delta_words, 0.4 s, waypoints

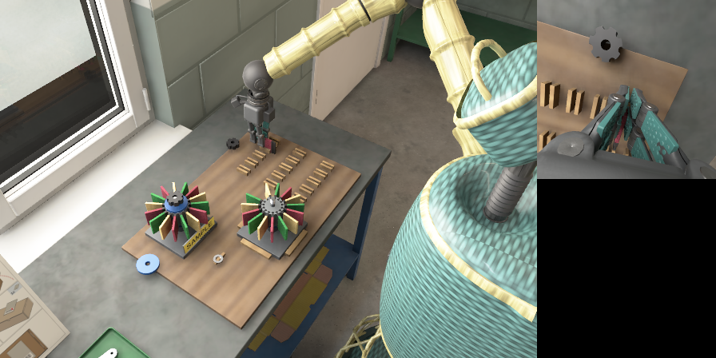R -28 999 1118, 0 100 0, 57 0 82, 6. Camera 1046, 0 73 69, 100 0 0

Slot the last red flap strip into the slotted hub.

R left 1 up 55 near 15 cw 1 close 6
